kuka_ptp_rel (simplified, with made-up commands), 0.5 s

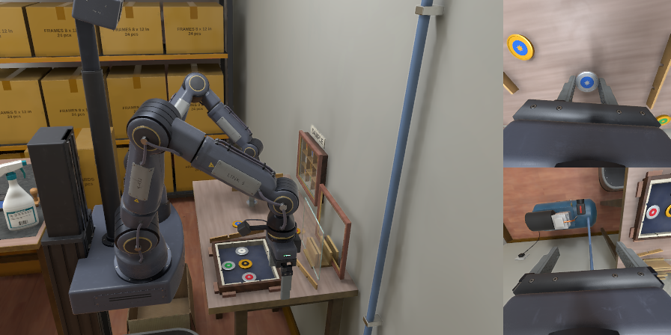R joints -3 13 -25 101 -15 61 -14, 399 -379 202, 0 0 -100, 0 100 0, 110. L joints 27 40 22 104 -50 47 15, 458 277 38, 0 0 -100, 23 97 0, 42. Torso joints 516. Base. Camera 179 -1153 876, 17 89 -43, 98 -18 1

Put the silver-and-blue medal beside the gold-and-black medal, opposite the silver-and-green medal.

R: PTP_REL {A1 0.00, A2 0.05, A3 0.00, A4 -0.02, A5 0.01, A6 -0.01, A7 0.01}
L: PTP_REL {A1 -13.97, A2 0.69, A3 1.59, A4 3.94, A5 -0.28, A6 2.06, A7 21.27}
L: GRIP(32.5)
